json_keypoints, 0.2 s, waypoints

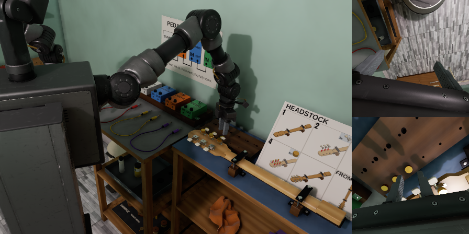R 208 -725 84, -1 0 -100, -100 1 1, 31. L 454 -52 211, 0 0 -100, 0 100 0, 110. Base. Camera -745 -138 829, 79 -30 -53, -33 -94 3
{"right": {"points": [208.7, -725.6, 203.5, 233.6, -725.6, 83.4, 182.2, -725.1, 83.7]}, "left": {"points": [453.8, -52.0, 330.8, 453.7, 13.1, 210.9, 453.8, -116.9, 210.8]}, "base": [0.0, 0.0, 0.000]}

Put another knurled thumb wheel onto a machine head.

{"right": {"points": [212.9, -728.9, 182.2, 237.5, -725.1, 62.0, 186.6, -732.2, 62.4]}, "left": {"points": [453.8, -51.5, 331.4, 453.6, 13.5, 211.4, 453.7, -116.5, 211.3]}, "base": [0.2, 0.1, 0.000]}
